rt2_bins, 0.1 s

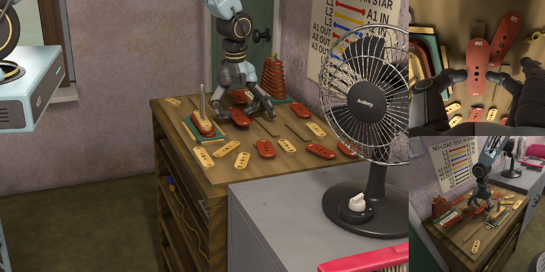R 635 402 41, 5 1 -100, 97 23 5, 36, tips 0 -31 158, 30 100 173, 0 28 160, -30 101 173. Camera 443 -1026 642, 6 90 -42, 100 -7 -1

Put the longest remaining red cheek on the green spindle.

0 127 128 145 128 128 128 220 128 128 128 128 128 128 128 128 128 128 128 128
